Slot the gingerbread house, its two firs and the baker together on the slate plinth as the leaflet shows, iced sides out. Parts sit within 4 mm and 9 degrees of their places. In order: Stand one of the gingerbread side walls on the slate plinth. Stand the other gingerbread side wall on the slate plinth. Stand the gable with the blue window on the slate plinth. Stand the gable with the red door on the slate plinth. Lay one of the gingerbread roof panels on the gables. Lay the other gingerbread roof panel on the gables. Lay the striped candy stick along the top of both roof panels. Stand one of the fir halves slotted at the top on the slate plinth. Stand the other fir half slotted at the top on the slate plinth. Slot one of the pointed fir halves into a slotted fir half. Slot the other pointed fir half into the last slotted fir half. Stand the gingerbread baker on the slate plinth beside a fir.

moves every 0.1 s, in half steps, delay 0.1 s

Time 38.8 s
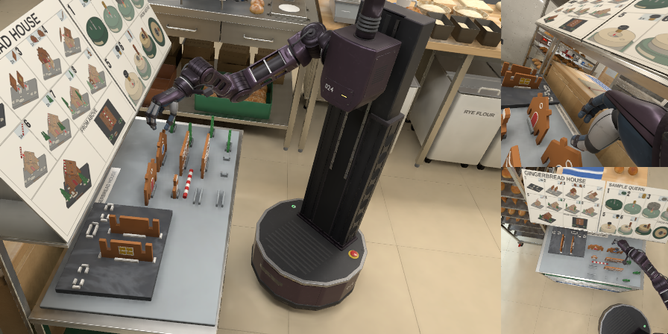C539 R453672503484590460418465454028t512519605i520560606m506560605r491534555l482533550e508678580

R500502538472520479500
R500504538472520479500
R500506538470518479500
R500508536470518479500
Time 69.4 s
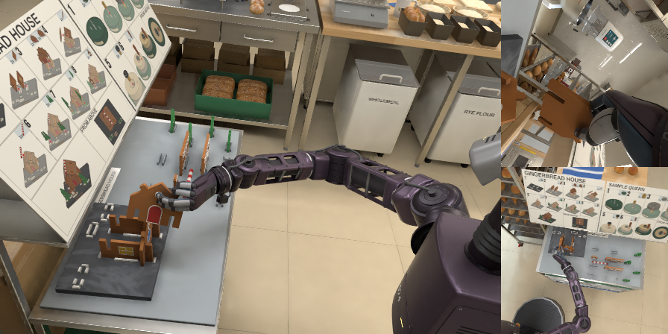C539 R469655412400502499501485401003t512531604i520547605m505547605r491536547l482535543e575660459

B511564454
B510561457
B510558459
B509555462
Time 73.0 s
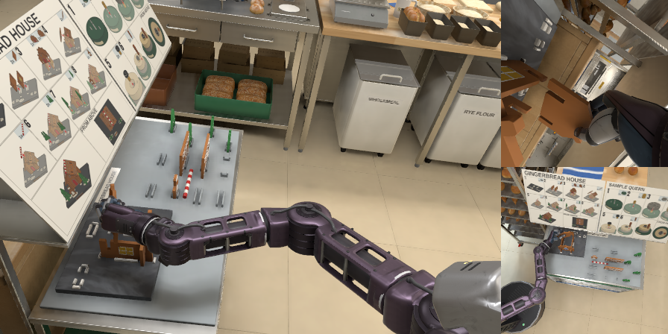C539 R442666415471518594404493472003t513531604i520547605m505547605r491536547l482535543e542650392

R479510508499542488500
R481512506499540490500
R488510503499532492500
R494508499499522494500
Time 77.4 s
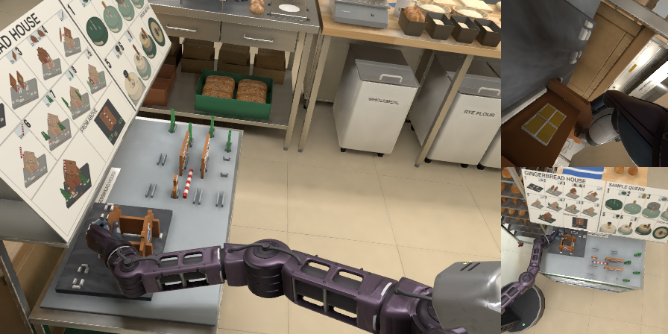C539 R439686417502521598400503502003t512531604i520547605m506547605r491536547l482535543e526657372

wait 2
Rt501509497i499496498m499495497
Rt500503499i500499499m500498499
Rt500499500i500501500m500501500
Rt500497500i500503500m500503500
Rt500495500i500505500m500505500
Rt500493500i500507500m500507500r500499503l500500502
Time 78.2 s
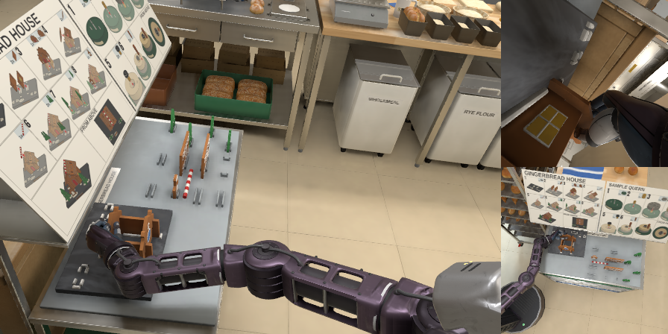C539 R439686417502521598400503502008t512529605i520549605m506549605r491536547l482535543e526657372

Rt500496500i500505500l500499503
Rm500503500r500498506l500498505
R501498494r500500504l500499503
R500494482r500500503l500500503
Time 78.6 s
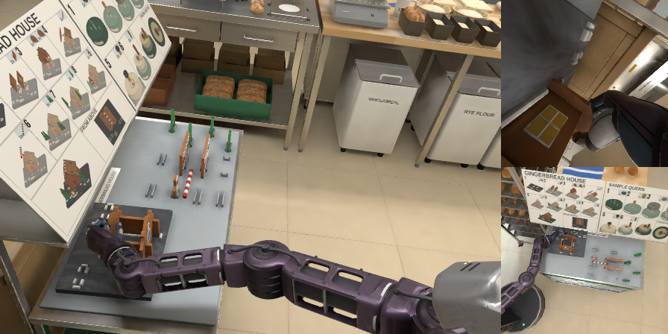C539 R439686417502521598400503502018t512524605i520555605m506555605r491534551l482533547e526657372

R500492466r500500502l501500501
R500488448l501500501
R498486439r500500502l501500501
R502486442504492504500l500500501e507498511
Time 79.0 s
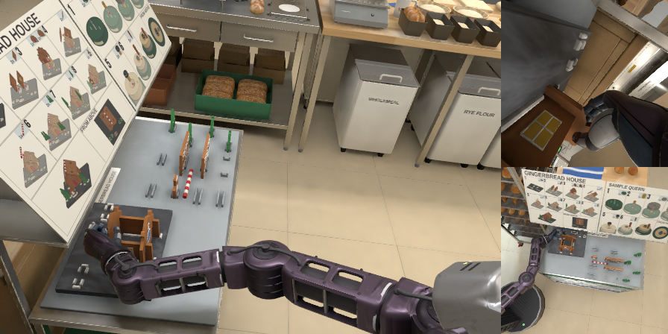C539 R439685411502521598400503502018t512524605i520555605m506555605r491534554l482533549e526657372

R507490452507482507500t500495500i500505500m500505500r500500501l500500501
R516494467509472509500
R523496476509464509500
R528498481507460509500
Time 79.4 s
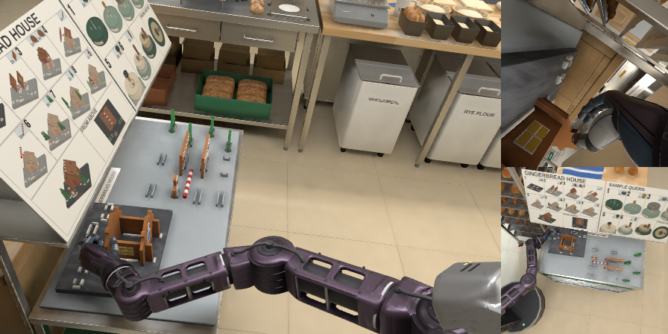C539 R440683402489517598401498489026t512520605i520559605m506559605r491534555l482533550e532658380

R534500484505458507500
R540502484502456504500
R546502485498456500500
R554504486496456498500e582484559
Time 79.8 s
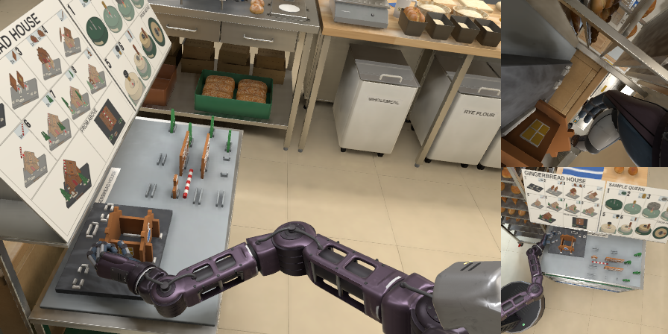C539 R445683398461513591408495462028t512519605i520560605m506560605r491534555l482533550e546658391

R562506487494458497500e589480556
R574510486492458497500
R584512487488458495500
R594516488487458495500
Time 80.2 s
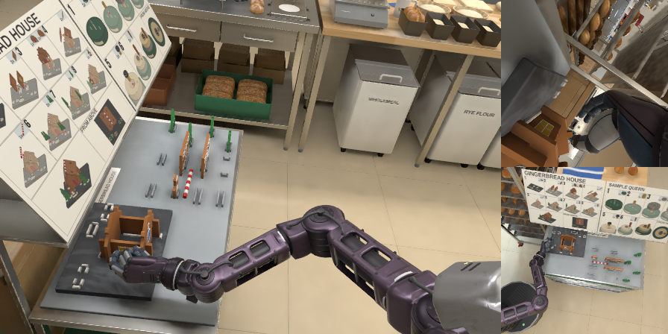C539 R457685395438518576422494438028t512519605i520560605m506560605r491534555l482533550e564655401

R598516488485460492500
R598516488485460490500
R594514490485460488500
R589514492487460487500
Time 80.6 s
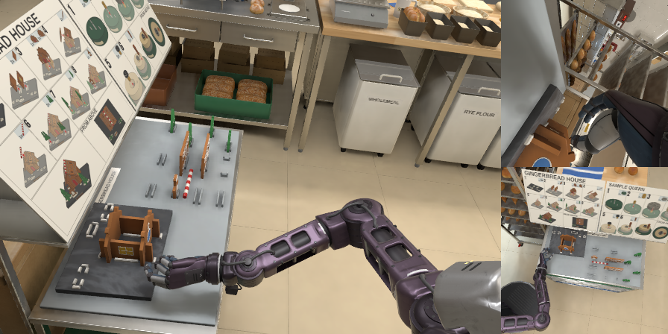C539 R475688392422528556440491420028t512519605i520560605m506560605r491534555l482533550e585654405

R583512493490460483500
R579508490492462479500
R576506488493464475500
R578506484495464473500
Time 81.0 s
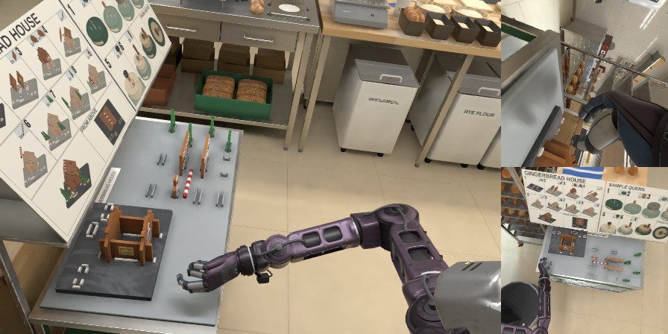C539 R490690390414540532461490408028t512519605i520560605m506560605r491534555l482533550e601654404

R580508482497466472500
R587510477499470470500
R585508475501472468500
R558506480502482478500
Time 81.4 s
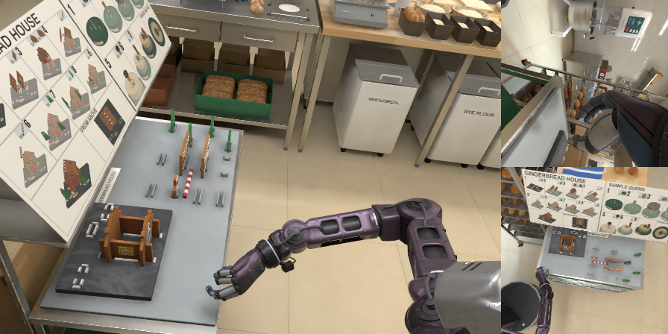C539 R504692386417554516478494403028t512519605i520560605m506560605r491534555l482533550e607649403

R525504491501492488500
hold
hold
hold
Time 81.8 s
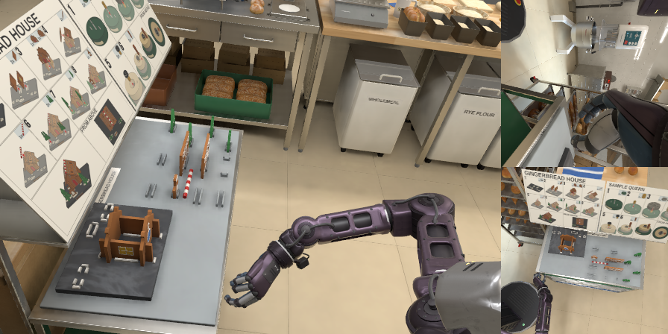C539 R512693384422562510485496401028t512519605i520560605m506560605r491534555l482533550e610645403

hold
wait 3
R498496498
R498484498e502492498
R498468498e502476498
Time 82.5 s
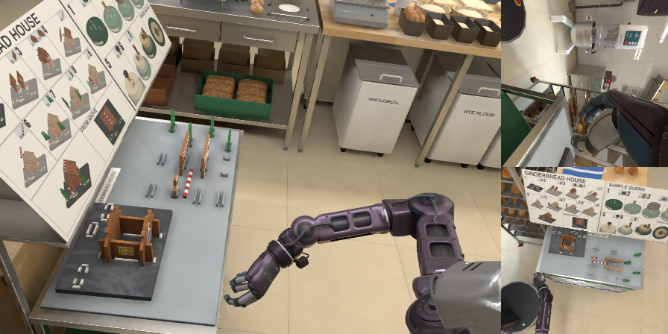C539 R511692384422562510485497401028t512519605i520560605m506560605r491534555l482533550e610645403

R500452498e502458498
R498440498e502448500
R498444498e502450500
R498452498e500454500
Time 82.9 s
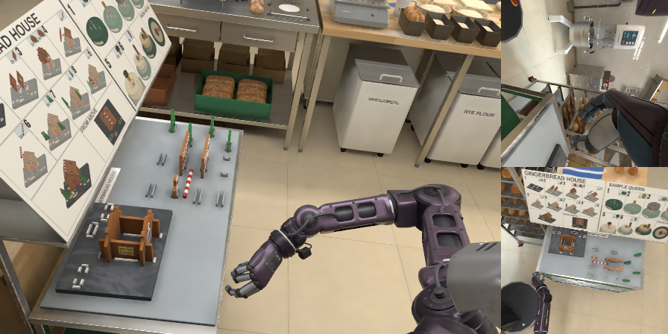C539 R511682384422562510485497401028t512519605i520560605m506560605r491534555l482533550e611636403

R500456498e500454500
R500456498e500456500
R500458498e500460500
R500464498e500464500
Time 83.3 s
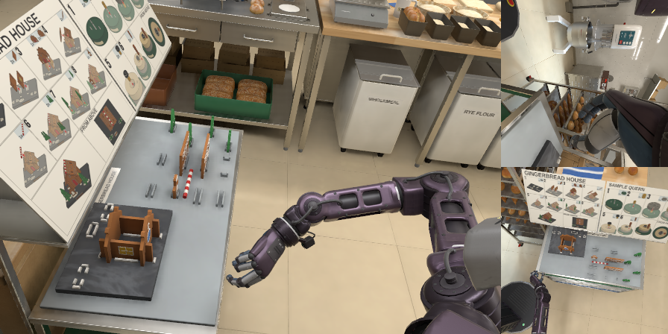C539 R512675384422562510485496401028t512519605i520560605m506560605r491534555l482533550e611630403

R498468498e500466500
R498468498e500466500
R498476498e498470500
Re498482498
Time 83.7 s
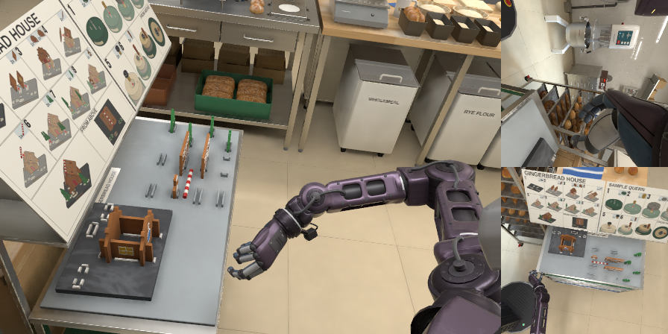C539 R511668384422562510485496401028t512519605i520560605m506560605r491534555l482533550e610622403

hold
hold
hold
hold
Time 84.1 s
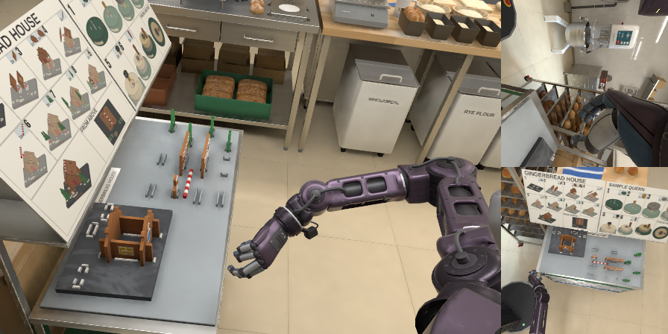C539 R511668384422562510485496401028t512519605i520560605m506560605r491534555l482533550e610621403

hold
B500499501
B499496503
B499492506
B499488509
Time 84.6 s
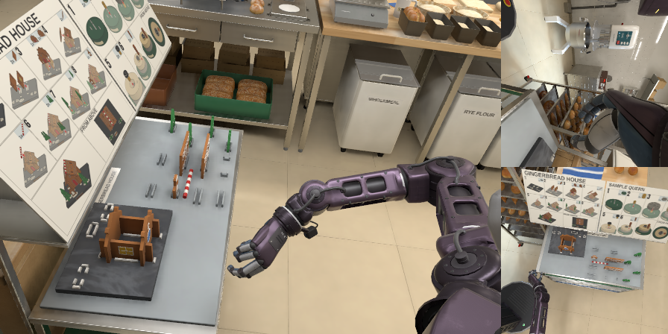C539 R512668384422562509486497401028t512519605i520560605m506560605r491534555l482533550e610621404

B498484512
B498480514
B497477517
B497474519
